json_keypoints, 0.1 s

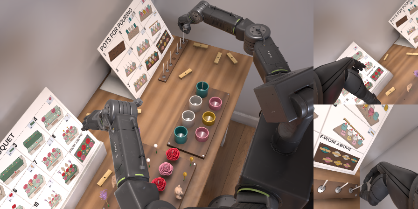R 578 -642 875, 0 -1 -100, 86 -50 0, 0, tips 14 30 90, 16 44 91, 5 36 62, -8 34 54, -18 33 49. L 541 118 1132, 0 0 -100, -99 17 0, 81, tips 13 10 103, 18 -89 104, 3 -90 105, -11 -90 102, -24 -88 86. Base. Camera 148 532 1993, 27 -53 -81, -91 -41 -4
{"right": {"points": [577.9, -641.1, 994.8, 569.3, -636.9, 874.7, 586.6, -646.9, 874.8], "thumb": [14.4, 30.2, 90.1], "index": [15.9, 43.7, 91.5], "middle": [5.4, 36.3, 61.6], "ring": [-8.1, 33.6, 54.4], "little": [-18.1, 33.1, 49.3]}, "left": {"points": [541.3, 117.2, 1252.3, 491.6, 126.3, 1132.4, 590.8, 109.1, 1132.2], "thumb": [12.7, 10.3, 103.3], "index": [17.7, -89.1, 104.2], "middle": [3.3, -89.6, 105.2], "ring": [-10.5, -90.1, 102.1], "little": [-23.7, -87.9, 85.7]}, "base": [0.0, 0.0, 0.000]}

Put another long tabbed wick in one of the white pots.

{"right": {"points": [576.9, -639.8, 1005.3, 568.3, -635.1, 885.3, 586.0, -645.1, 885.4], "thumb": [14.5, 30.5, 89.9], "index": [15.9, 43.2, 91.2], "middle": [5.4, 36.3, 60.8], "ring": [-8.2, 33.6, 54.2], "little": [-17.2, 33.0, 49.6]}, "left": {"points": [541.4, 117.3, 1252.2, 491.7, 126.3, 1132.3, 590.9, 109.1, 1132.2]}}
